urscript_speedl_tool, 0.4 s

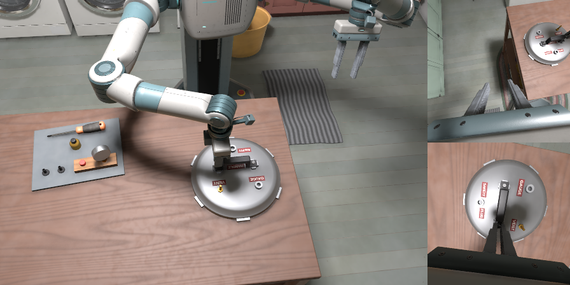R 39 1014 571, 0 100 0, 12 0 -99, 9. L 441 864 813, -3 93 -36, -100 -5 -7, 52. Base. Camera 1109, 2 85 53, 100 -3 0

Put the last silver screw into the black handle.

speedl(in_tool([0.000, -0.001, 0.045, 0.00, 0.00, 0.00]), a=5) # right
rq_move(254) # right
speedl(in_tool([0.000, 0.000, 0.000, 0.00, 0.00, 0.00]), a=5) # left
rq_move(152) # left
set_base([0.000, 0.000, 0.000])
